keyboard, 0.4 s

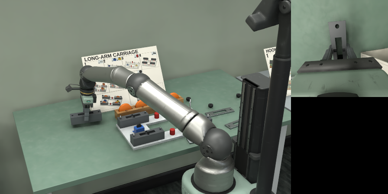R -315 912 1629, -14 99 -4, -27 0 96, 42. Base. Camera 959, -1 45 89, 100 3 0

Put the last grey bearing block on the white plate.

> d63 r56 w10 q1 x10
